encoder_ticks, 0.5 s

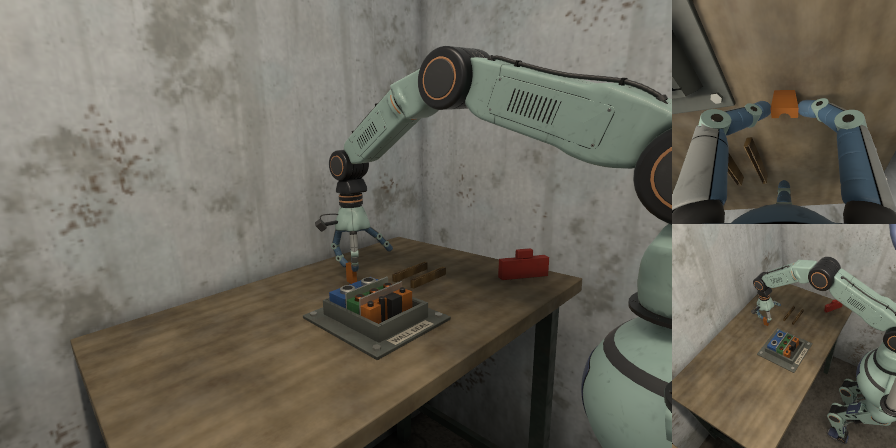R joints 1 54 61 0 57 37, 630 -8 52, -1 0 -100, 79 -61 0, 93, tips 0 -25 146, 23 13 147, -97 56 127. Torso joints 275. Base. Camera -130 624 397, 77 -59 -24, -62 -78 -6
2056,2664,2746,2049,2696,2469,93,0,-25,146,23,13,147,-97,56,127,275,0,0,2048

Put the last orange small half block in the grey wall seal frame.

2056,2664,2746,2049,2696,2469,76,0,-23,146,15,8,147,-97,56,127,275,0,0,2048
